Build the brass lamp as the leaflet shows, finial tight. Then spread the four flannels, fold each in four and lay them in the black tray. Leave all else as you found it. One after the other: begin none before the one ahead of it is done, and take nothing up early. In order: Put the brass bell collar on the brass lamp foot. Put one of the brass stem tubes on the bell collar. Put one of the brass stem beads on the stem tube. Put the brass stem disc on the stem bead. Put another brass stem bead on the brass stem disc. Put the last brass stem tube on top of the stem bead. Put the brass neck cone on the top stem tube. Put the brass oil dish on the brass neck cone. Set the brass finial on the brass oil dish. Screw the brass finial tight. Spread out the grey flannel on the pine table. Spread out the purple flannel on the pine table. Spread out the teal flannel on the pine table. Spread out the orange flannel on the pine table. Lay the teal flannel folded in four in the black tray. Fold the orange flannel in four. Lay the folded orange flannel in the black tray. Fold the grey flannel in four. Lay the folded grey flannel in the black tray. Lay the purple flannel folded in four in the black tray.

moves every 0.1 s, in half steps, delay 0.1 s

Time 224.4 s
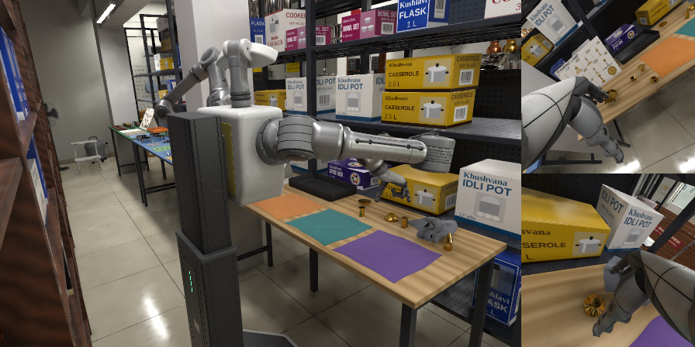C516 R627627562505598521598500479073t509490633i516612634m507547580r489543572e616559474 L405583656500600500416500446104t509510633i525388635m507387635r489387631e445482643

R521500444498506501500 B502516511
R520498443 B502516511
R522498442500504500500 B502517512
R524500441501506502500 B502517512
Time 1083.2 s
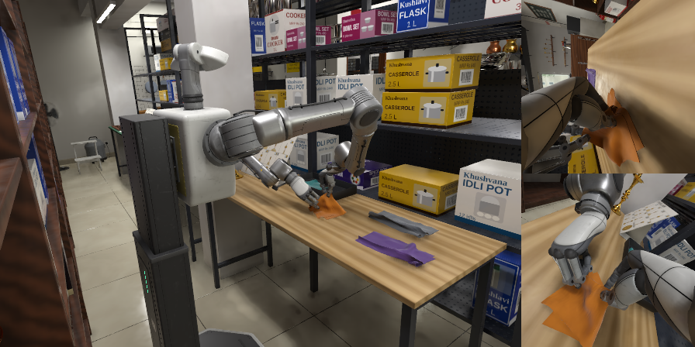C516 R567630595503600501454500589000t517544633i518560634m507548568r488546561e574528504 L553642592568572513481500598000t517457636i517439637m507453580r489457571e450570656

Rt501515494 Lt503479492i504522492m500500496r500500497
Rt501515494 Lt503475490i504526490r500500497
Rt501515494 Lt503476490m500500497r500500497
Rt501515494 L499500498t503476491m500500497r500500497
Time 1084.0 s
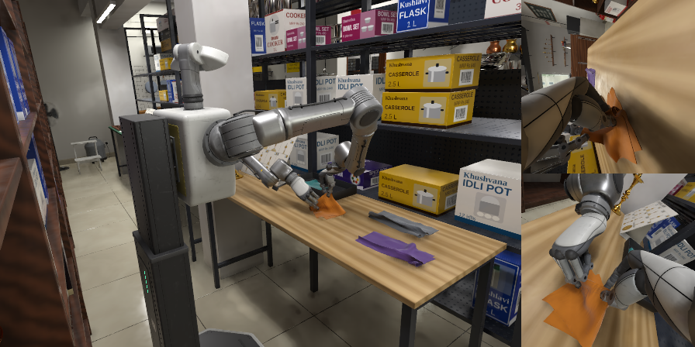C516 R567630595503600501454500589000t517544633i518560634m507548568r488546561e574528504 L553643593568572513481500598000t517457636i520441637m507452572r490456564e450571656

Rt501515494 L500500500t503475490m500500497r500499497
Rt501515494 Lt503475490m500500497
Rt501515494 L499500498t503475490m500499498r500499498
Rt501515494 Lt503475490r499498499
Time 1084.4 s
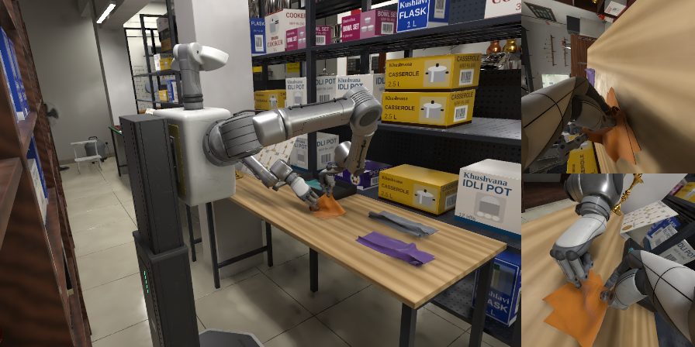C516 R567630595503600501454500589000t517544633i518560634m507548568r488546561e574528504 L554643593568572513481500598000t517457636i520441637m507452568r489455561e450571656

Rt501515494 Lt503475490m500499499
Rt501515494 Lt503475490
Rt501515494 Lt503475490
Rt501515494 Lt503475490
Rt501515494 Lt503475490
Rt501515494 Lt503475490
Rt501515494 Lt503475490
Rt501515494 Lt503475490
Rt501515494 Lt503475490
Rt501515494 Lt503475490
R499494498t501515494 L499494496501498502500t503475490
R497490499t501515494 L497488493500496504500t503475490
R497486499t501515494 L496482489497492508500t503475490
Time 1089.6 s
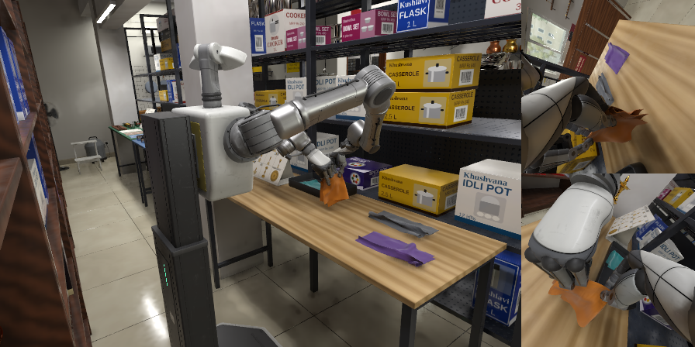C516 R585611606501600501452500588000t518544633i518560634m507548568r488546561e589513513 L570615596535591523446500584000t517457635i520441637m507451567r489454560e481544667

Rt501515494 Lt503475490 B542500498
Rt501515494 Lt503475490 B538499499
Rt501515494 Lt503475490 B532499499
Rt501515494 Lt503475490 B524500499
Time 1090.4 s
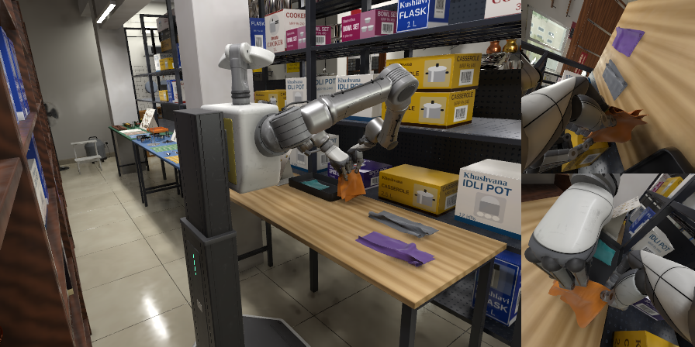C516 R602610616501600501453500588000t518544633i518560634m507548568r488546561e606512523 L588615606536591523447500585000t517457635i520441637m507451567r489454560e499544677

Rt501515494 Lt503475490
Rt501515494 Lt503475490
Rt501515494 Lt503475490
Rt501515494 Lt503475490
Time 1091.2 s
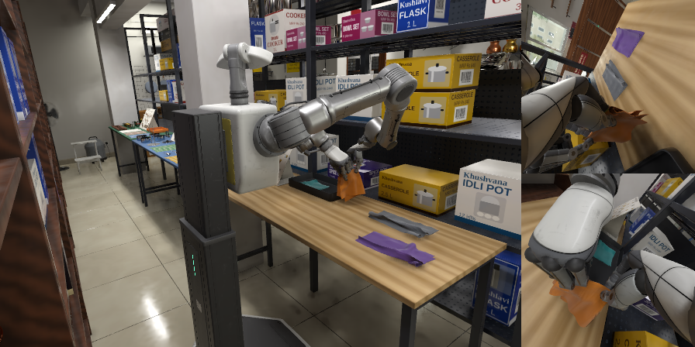C516 R603610616501600501453500588000t518544633i518560634m507548568r488546561e606512523 L588615606536591523447500585000t517457635i520441637m507451567r489454560e499544677

Rt501515494 Lt503475490
Rt501515494 Lt503475490
Rt501515494 Lt503475490
Rt501515494 Lt503475490
R501498504t501515494 L501500504t503475490
R504500511501500497500t501515494 L504502511501500497500t503475490
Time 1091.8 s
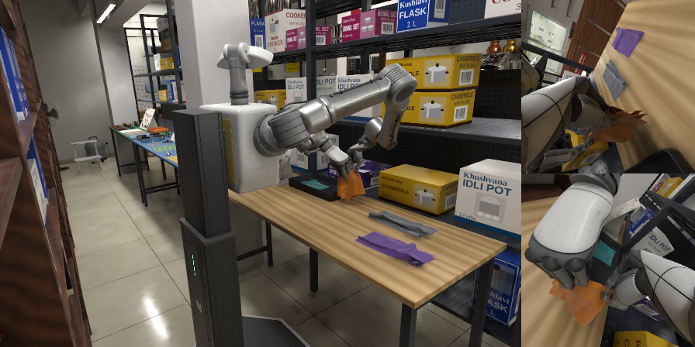C516 R603610616501600501453500588000t517544633i518560634m507548568r488546561e606513523 L588615606536591523447500585000t517457635i520441637m507451567r489454560e499544677

R507504519502500495500t501515494 L507504519502500495500t503475490
R511506528504500494500t501515494 L510504526504498494500t503475490
R513506532503498492500t501515494 L514506529504498494500t503475490
R513506532503498492500t501515494 L514506529504500494500t503475490
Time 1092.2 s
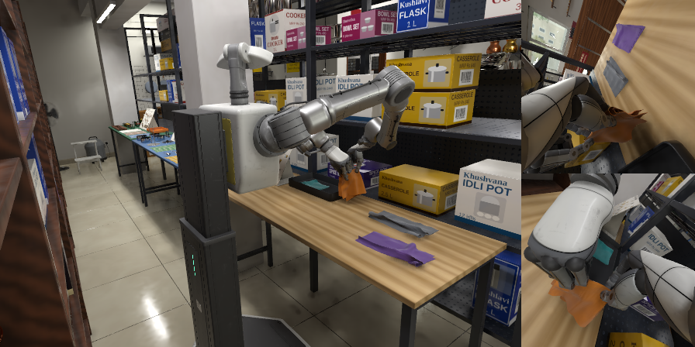C516 R605612621504600503453500588000t518544633i518560634m507548568r488546561e605515528 L590616611538589525446500584000t517457635i520441637m507451567r489454560e497546678

R511506532503500492500t501515494 L510506530504500494500t503475490
R504506531504500494500t501515494 L503506529504500494500t503475490
R495506530t501515494 L494506528t503475490
R486506529t501515494 L485508527t503475490
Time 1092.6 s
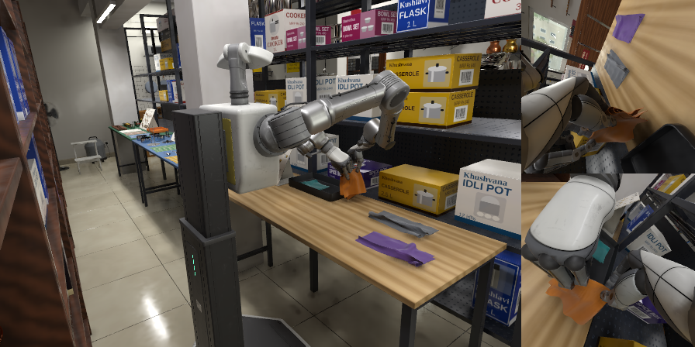C516 R607614629509600505452500588000t518544633i518560634m507548568r488546561e603518534 L593618618542587527446500584000t517457636i520441637m507451567r489454560e494547680

R479508530501500497500t501515494 L479508530t503475490
R477508529t501515494 L479508528t503475490
R479510528t501515494 L479508528t503475490
R481510529t501515494 L478510526t503475490
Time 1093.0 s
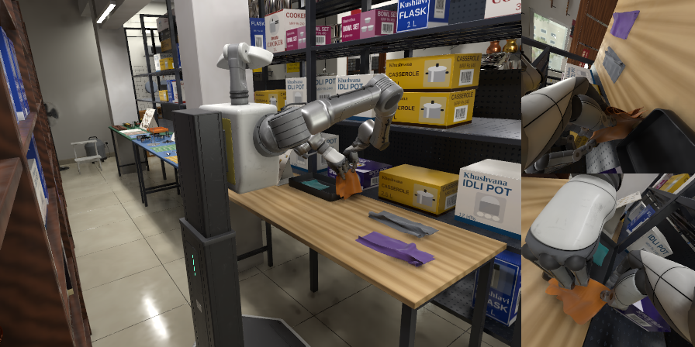C516 R603616636510599505452501588000t518544633i518560634m507548568r488546561e601521540 L589620625542587527446500584000t517457635i520441637m507451567r489454560e488547682

R479512528t501515494 L481510527t503475490
R479512528t501515494 L480510525t503475490
R481512527t501515494 L480512525t503475490
R481512527t501515494 L480512525t503475490
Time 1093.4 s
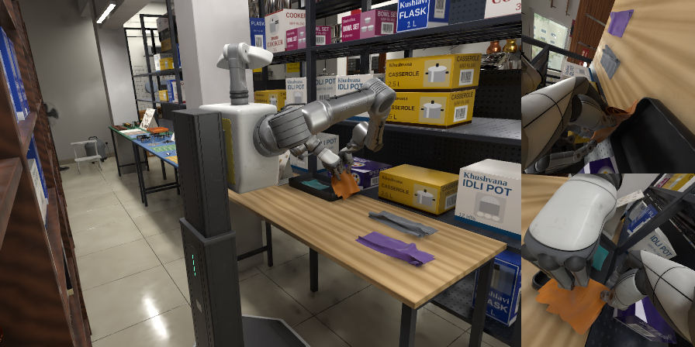C516 R599619643510599505452501588000t518544633i518560634m507548568r488546561e597524546 L584623631542587527446500584000t517457636i520441637m507451567r489454560e482547684

R481512527t501515494 L481512527t503475490
R481514527t501515494 L480514525t503475490
R480516525t501515494 L480516525t503475490
R482516524t501515494 L481516523t503475490
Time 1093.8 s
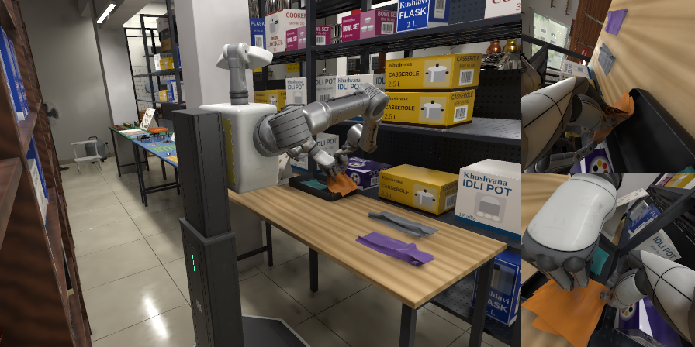C516 R594622649509599505452501588000t518544633i518560634m507548568r488546561e594529552 L580626638542587527446500584000t517457636i520441637m507451567r489454560e476547685

R482516524t501515494 L481516523t503475490
R482518524499500498500t501515494 L482516524499500498500t503475490
R484520524497500497500t501515494 L482518524497500497500t503475490
R484522524494500496500t501515494e470540533 L481518523495500498500t503475490
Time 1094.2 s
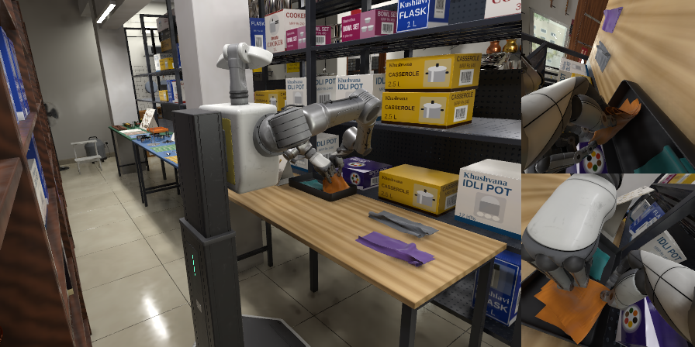C516 R591627655510599504452502588000t518544633i518560634m507548568r488546561e589533559 L576631644543586526446501584000t517457636i520441637m507451567r489454560e471549686

R483524522494500496500t501515494e470546533 L481520523494500496500t503475490e494504500
R485526521494500496500t501515494e468546534 L483520522494500496500t503475490e478518500
R487526520493500494500t501515494e463552532 L483522522492500497500t503475490e472530500
R485528517493500494500t501515494e461558533 L482524520491500495500t503475490e475530501
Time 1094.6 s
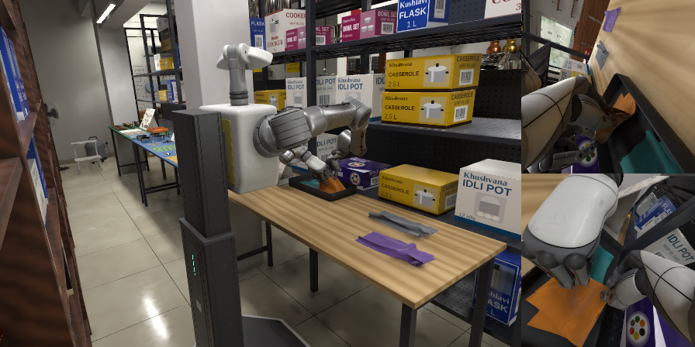C516 R587633661513599498452508587000t518544633i518560634m507548568r488546561e582542565 L573635649545587522446507584000t517457636i520441637m507451567r489454560e465552686

R486526514493502494500t501515494e463558525 L485520517493500492500t503475490e483524500
R490518508494500496500t501515494 L489514511493500494500t503475490e490518497
R494508502t501515494 L493510505t503475490
Rt501515494 Lt503475490
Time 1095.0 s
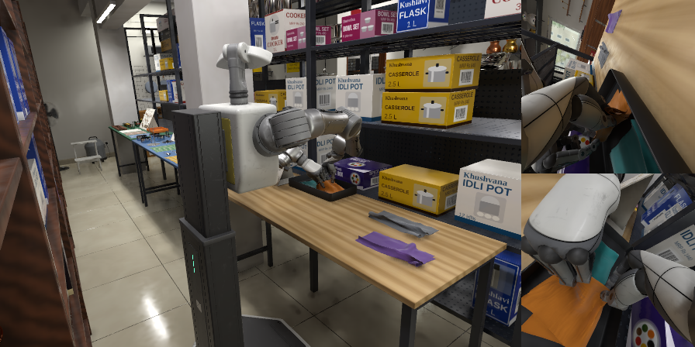C516 R585638664516599493452514587000t517544633i518560634m507548568r488546561e577550569 L571640653549586517447514584000t517457636i520441637m507451567r489454560e461556686

R500498496t501515494 L499498496t503475490
Rt501515494 Lt503475490
Rt501515494 Lt503475490
Rt501515494 Lt503475490
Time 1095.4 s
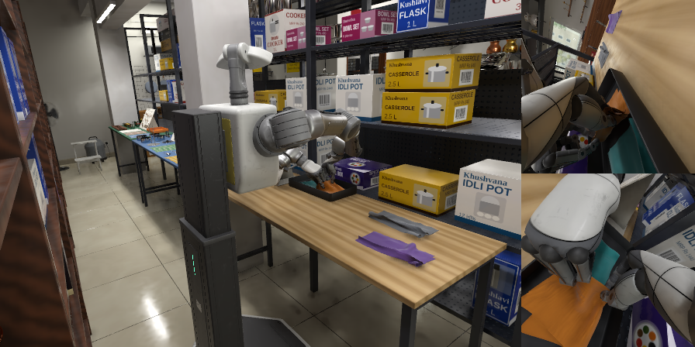C516 R585638664516599493452514587000t517544633i518560634m507548568r488546561e577550569 L570640653549586517447514584000t517457636i520441637m507451567r489454560e461556686

Rt500511495i502487495m500500501r501500501 Lt502481493i501520492m500501502r500500501
R499498496t499498499i500500499m500499505r501498505 L497498499t500497497i499504497m500501506r501502505
R496498500t498487501i499511501m499499510r500499506 L496498501t498512499i498489499m500502511r501503508
R494498502t497485501i498514501m499499507r500497508e488530507 L494496502t498515499i499482500m500500507r500501506
R494498502t498486502i499514502r500499506e488534507 L493496505t497517499i498484499m500500505r500501506
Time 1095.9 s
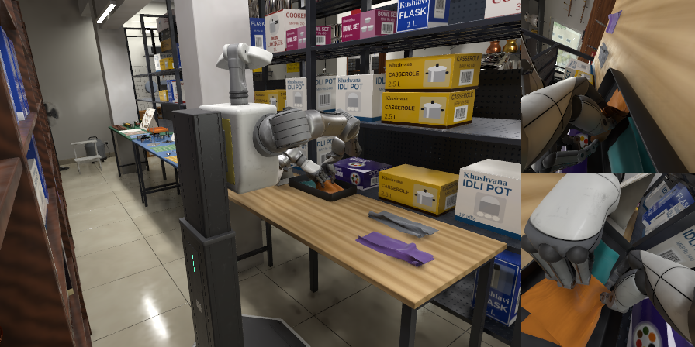C516 R585638665516598493452514587008t516534633i517568635m507547576r489544567e576552569 L570640654549586517447514584006t516465634i517432636m507453577r489456568e461555686

R494498500t499494501i499506501m500500502e488530507 L495498504t499508500i499493500m499500502
R492498501m500500502r500500502e486528508 L495498504t500502500i500500499m499500502
R492498501500500500500m500500502 L495498504i500502500m500500502
R496498500m500500502 L495498504
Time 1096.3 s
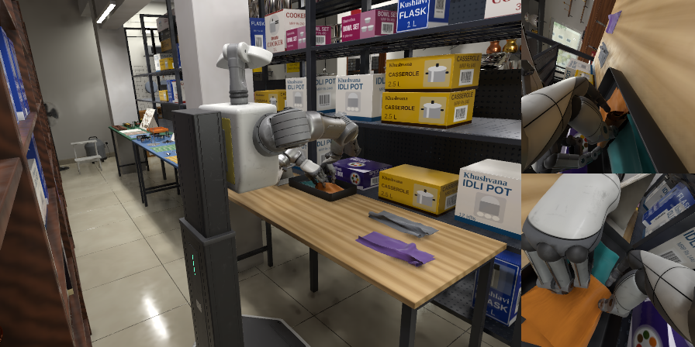C516 R584638667516599493452514587017t515528634i516575636m507547578r489543571e574555570 L569640655549586517447514584018t515473634i517425635m507453579r489457571e460555687

R497498499m500500502 L496498501m500500501
R497498497
L499498498
hold
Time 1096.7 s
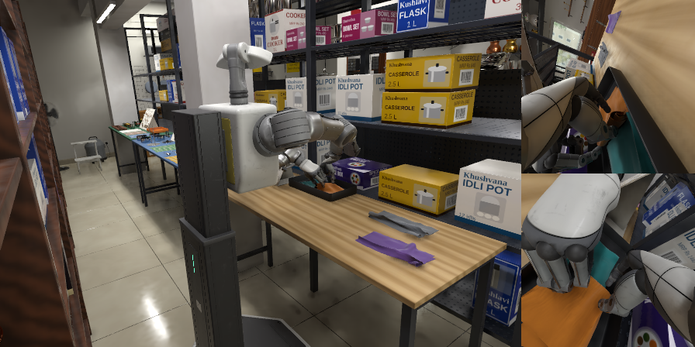C516 R583639667516598493452514587017t515528634i516575636m507547580r489543571e573556571 L568640656549586517447514584017t515473634i516426635m507453580r489457571e460554687

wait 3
R497496493
R496496491
hold
hold
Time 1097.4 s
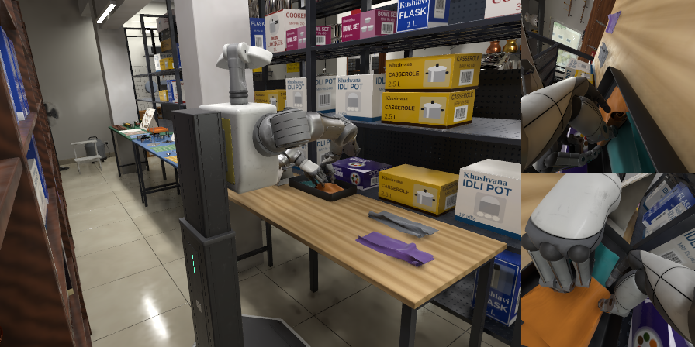C516 R583639667516598493452514587017t515528634i516575636m507547580r489543571e574555570 L568640656549586517447514584017t515473634i516426635m507453580r489457571e460554687

hold
R494496500 L495496504
R490496506503500501500e480536508 L491496510503500501500
R486496514e465546510 L485494517
R485494517503502503500e458546514 L483492522503500503500
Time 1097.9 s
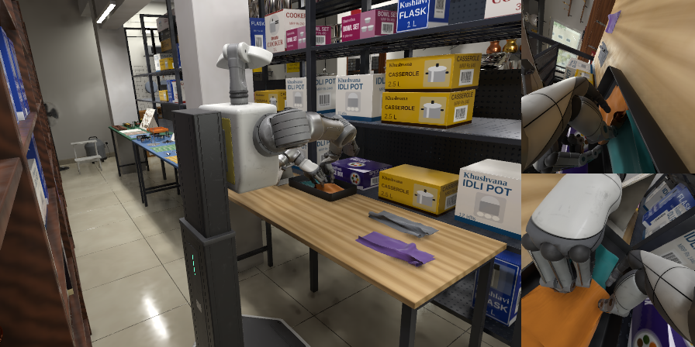C516 R582638669515599494452513587017t515528634i516575636m507547580r489543571e570559572 L567640658548586518447513584017t515473634i516426635m507453580r489457571e459552687

R482486514505500502500e475524508 L485484517506500504500
R486478503507500502500e506496498 L488476507506500504500
R493468494508500503500 L493470498506500504500
R496464489509500505500 L498464494506500504500
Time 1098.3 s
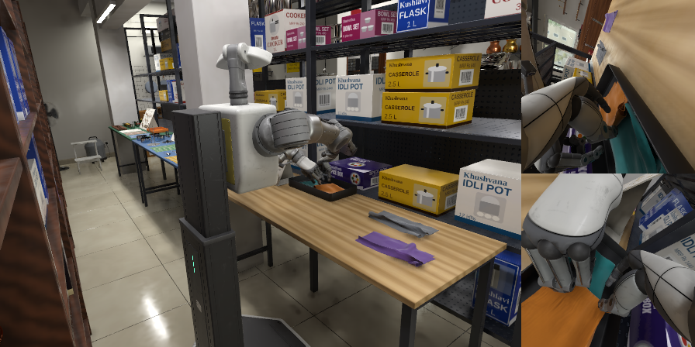C516 R579635673513599498452509587017t515528634i516575636m507547580r489543571e572557571 L564636662546586521446509584017t515473634i516426635m507453580r489457571e458545687

R497464486506500504500 L498464490506500504500
R496464484504500505500 L496464489506500504500
R496464484502500506500 L497466486504500505500
R500466483501500504500 L498466484501500504500
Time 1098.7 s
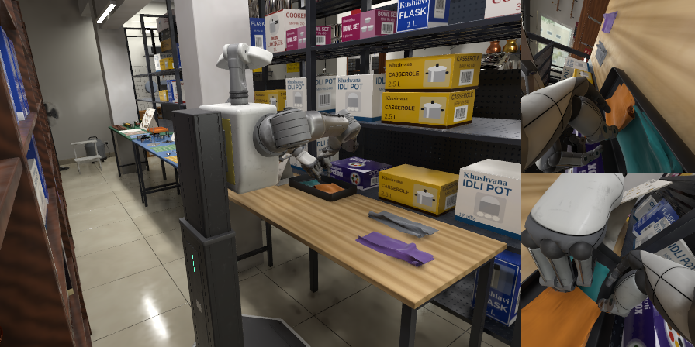C516 R579628671510599502452503588017t515528634i516575636m507547580r489543571e579548567 L564629660544587525446503584017t515473634i516426635m507453580r489457571e459536687

R502466482501500504500 L499466481501500504500
R503468481500500506500 L501466480500500504500
R502468482 L501466480500500504500
R502468482500500504500 L499468481501500504500
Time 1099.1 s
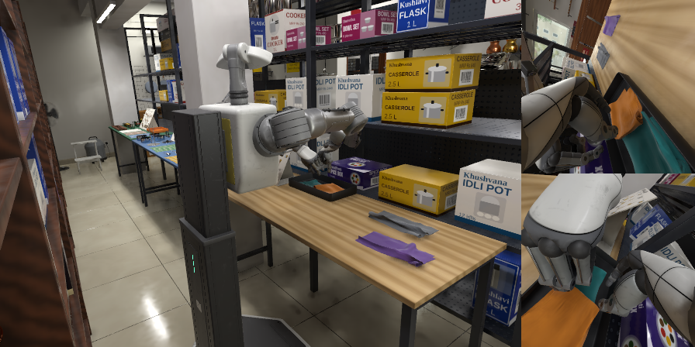C516 R579621668507600502452501588017t515528634i516575636m507547580r489543571e584542564 L564622657541588525446502584017t515473634i516426635m507453580r489457571e461527686

R500472485 L499472486
R500480489501500502500 L499480487501500502500
R500488494501500502500 L500488494
hold
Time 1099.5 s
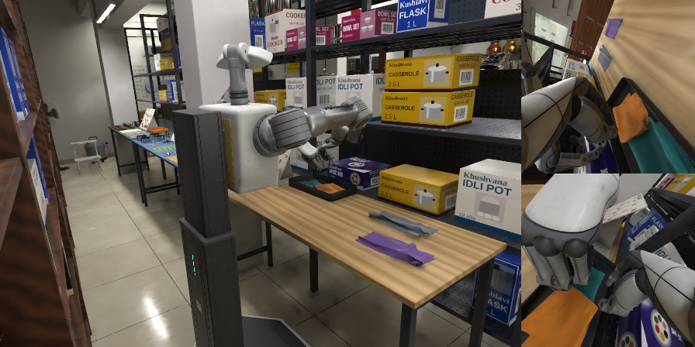C516 R579616666505600503452500588017t515528634i516575636m507547580r489543571e586538562 L563617654540588526446500584017t515473634i516426635m507453580r489457571e462523685

hold
hold
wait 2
L500498496
R501498497 L500498496
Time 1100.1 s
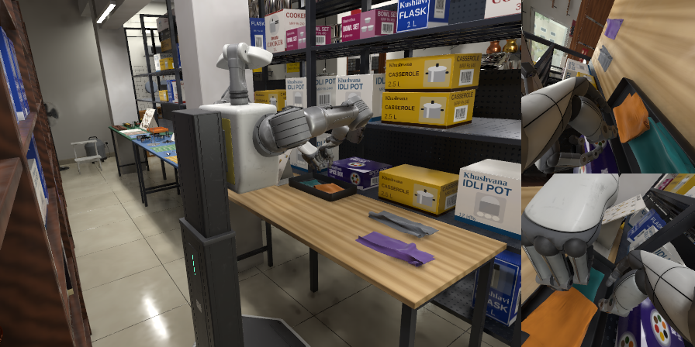C516 R579616666505600503452500588017t515528634i516575636m507547580r489543571e586538562 L564616655540588525446500584017t515473634i516426635m507453580r489457571e462523685

hold
hold
hold
R499498496 B500497500
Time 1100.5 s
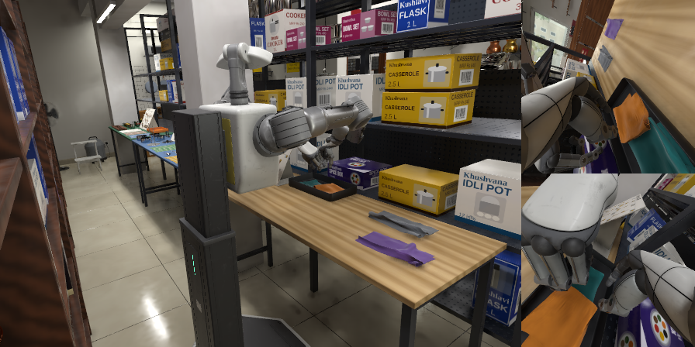C516 R580616666505600502452500588017t515528634i516575636m507547580r489543571e586539562 L564616654540588525446500584017t515473634i516426635m507453580r489457571e462523685

R499498496 B499489500
B499477500
B498465501
B497454501
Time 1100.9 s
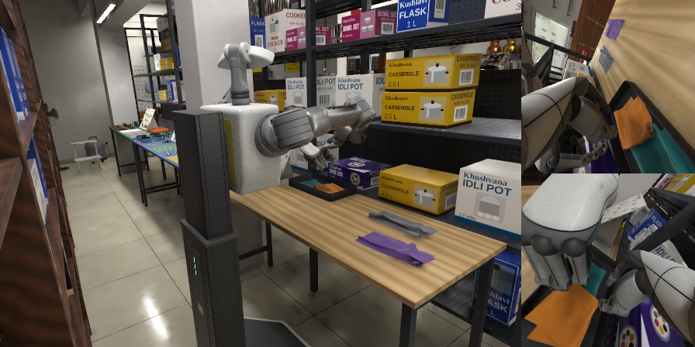C516 R584617659505600502452500588017t515528634i516575636m507547580r489543571e591538554 L568617647540588525446500584017t515473634i516426635m507453580r489457571e467523677

B497446500
B497440500
B496437501
B496437501
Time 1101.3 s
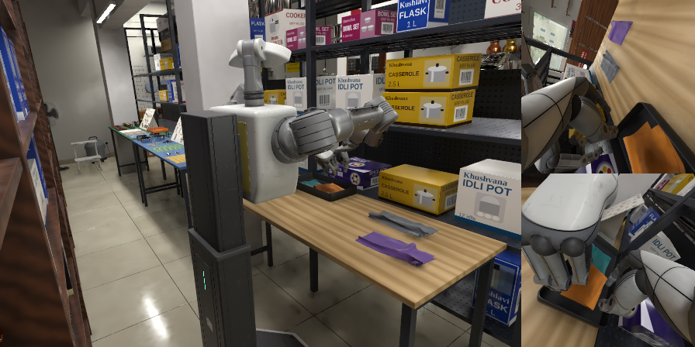C516 R596616636505600503452500588017t515528634i516575636m507547580r489543571e603539532 L580616624539588526446500584017t515473634i516426635m507453580r489457571e479523655

B496438501
B497443501
B497448500
B498457500
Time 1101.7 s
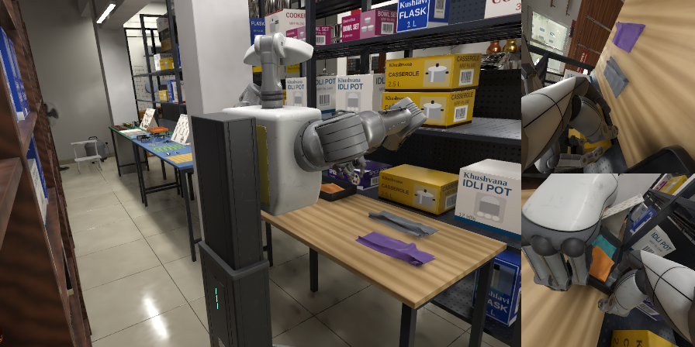C516 R608616613505600503451500587017t515528634i516575636m507547580r489543571e615539510 L593616602539588526446500584017t515473634i516426635m507453580r489457571e491523633

B498467500
B499479500
B499491500
hold
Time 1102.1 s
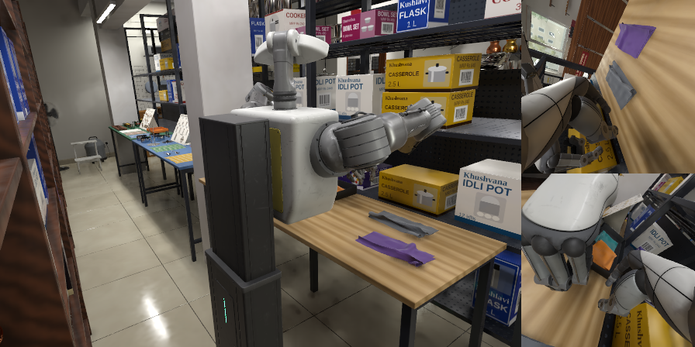C516 R614616604504600503451500587017t515528634i516575636m507547580r489543571e620539501 L598616593539588526446499584017t515473634i516426635m507453580r489457571e496523624

hold
hold
hold
hold
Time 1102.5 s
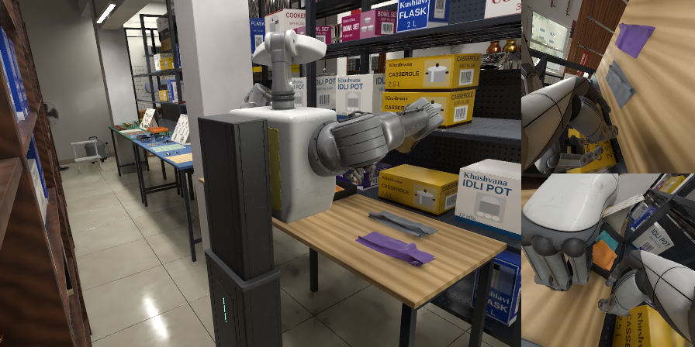C516 R613617605505600502451500587017t515528634i516575636m507547580r489543571e620539501 L597617594539588526446500584017t515473634i516426635m507453580r489457571e496523624

hold
hold
hold
R506500483 L505500485
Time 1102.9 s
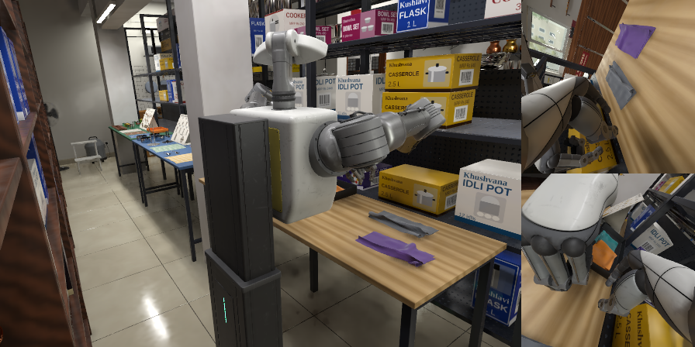C516 R613616605505600503451500587017t515528634i516575636m507547580r489543571e620539501 L597616593539588526446500584017t515473634i516426635m507453580r489457571e496523624

R516502466498500501500 L514504471501500502500
R528506450496500501500 L522508457501500504500
R534510439494500502500 L526510447502500506500
R536510434494500502500 L528510441
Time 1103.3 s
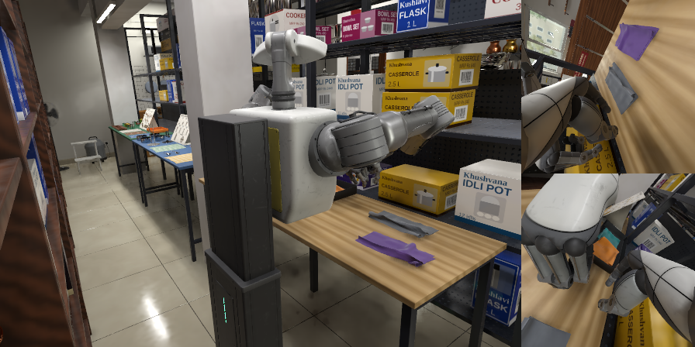C516 R618618596504600500451502587017t515528634i516575636m507547580r489543571e626537494 L601618585537589526446498584017t515473634i516426635m507453580r489457571e503526624

R536510432494500502500 L528510441501500504500
R534510435494500502500 L527510444501500504500
R534512435494500500500 L527510444501500504500
R536512432494498500500 L527512444502500506500
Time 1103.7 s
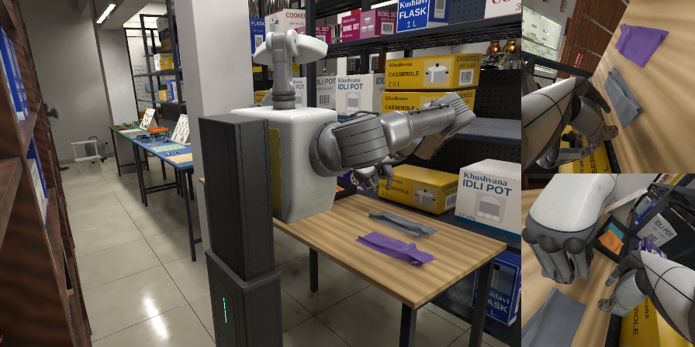C516 R626621582503600496452505587017t515528634i516575636m507547580r489543571e634535484 L608621573534590527446495584017t515473634i516426635m507453580r489457571e514530622

R536510434494498502500 L528512441
R534510435494500502500 L530510441501500504500
R534512435494500502500 L527512444502500506500
R534516435492500501500 L528514446504500505500
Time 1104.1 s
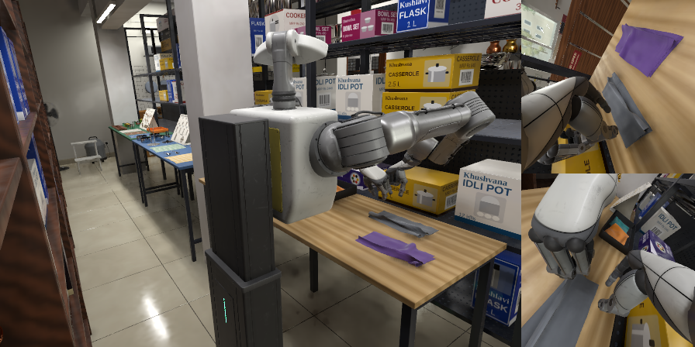C516 R634624567502600493451507587017t515528634i516575636m507547580r489543571e640534474 L614624561530591528446492584017t515473634i516426635m507453580r489457571e528534618

R533520437492500501500 L530516445504500505500
R532522440491500499500 L531518447504500505500
R530526441491500499500 L529522448504500505500e568510460
R530528441491500499500 L530522450506500504500e566510459
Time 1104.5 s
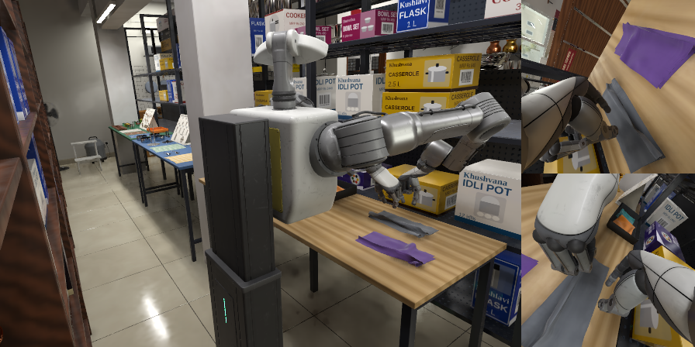C516 R642629554502599486451513586017t515528634i516575636m507547580r489543571e643535466 L621629550526591531446487583017t515473634i516426635m507453580r489457571e542536611

R530530441491500499500 L529522448506502504500e562516456
R530530441491500499500 L529524448504500505500e560516455
R529528443491502499500 L528522452504500505500
R523522454493502498500 L523516461506500504500
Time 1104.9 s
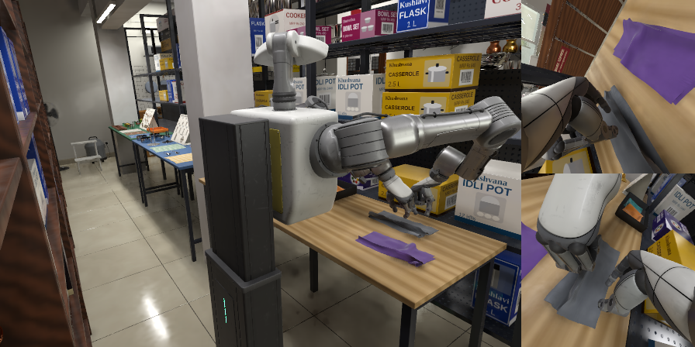C516 R649636541502598480451518586017t515528634i516575636m507547580r489543571e645537460 L628634540522591535447481583017t515473634i516426635m507453580r489457571e555539601

R515516466495500498500 L514512471503500503500
R509506484 L505506485
R500500496
L498498501
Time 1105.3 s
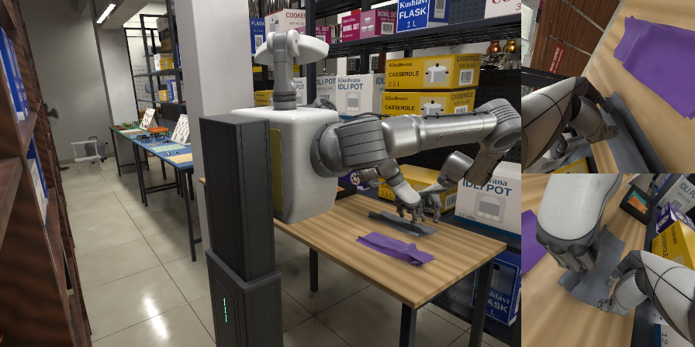C516 R652639536503598478452520585017t515528634i516575636m507547580r489543571e646538458 L630637536521591536447479582017t515473634i516426635m507453580r489457571e559540597

hold
hold
hold
R496498501 L496498501
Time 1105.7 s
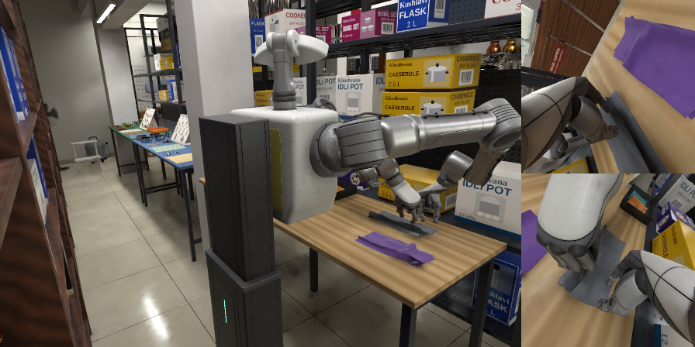C516 R652639536503598478452521585017t515528634i516575636m507547580r489543571e646538458 L630636536521591536447479582017t515473634i516426635m507453580r489457571e559540597

L495498504
R496498501
L498500501
hold
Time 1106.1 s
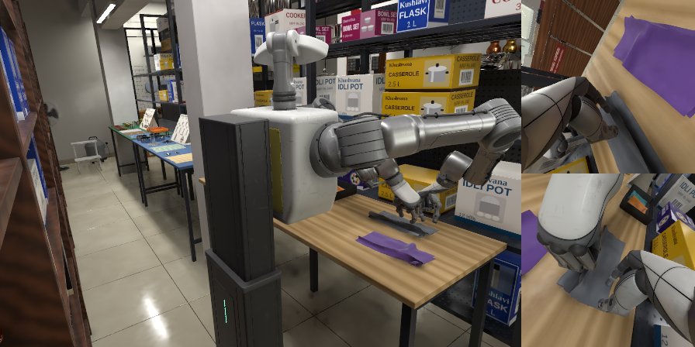C516 R651639537503598478452521585017t515528634i516575636m507547580r489543571e646538458 L630636536521591536447480582017t515473634i516426635m507453580r489457571e559540597

hold
R496500501 L496500500
R495504504 L494504502
R494506507 L493510503
R492508507 L491514506
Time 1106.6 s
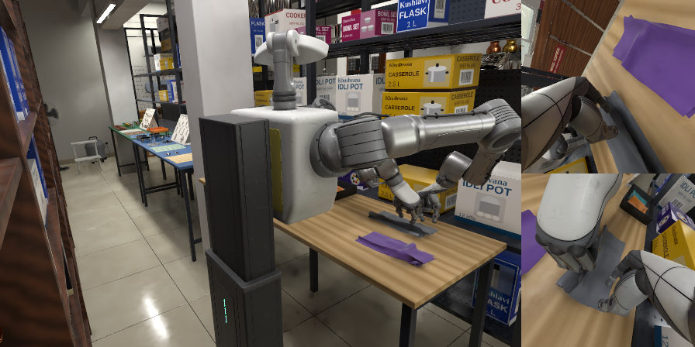C516 R651639537503598478452521585017t515528634i516575636m507547580r489543571e646539459 L629637536521591536447480582017t515473634i516426635m507453580r489457571e558541598

R492510507 L490514506
R492510507 L490514506
R491510510 L491514504
R491510510 L493514503
